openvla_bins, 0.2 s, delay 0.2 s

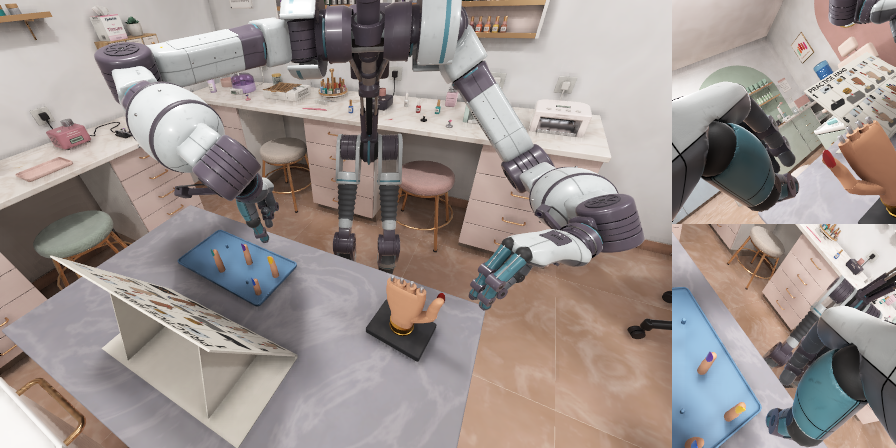R -167 9 747, 13 78 61, 5 -62 78, 18, tips 22 31 153, 23 85 155, 9 54 93. L 264 125 547, -56 78 26, 71 30 64, 11, tips 22 -42 153, 30 -73 155, 6 -73 155. Base. Camera 646, -6 -78 -62

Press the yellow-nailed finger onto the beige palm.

128 134 133 128 125 128 40 128 128 128 128 128 128 128 128 128 128 128 128 128 128 128 23 128 128 128 128 128 128 128 128 128 128 128 128
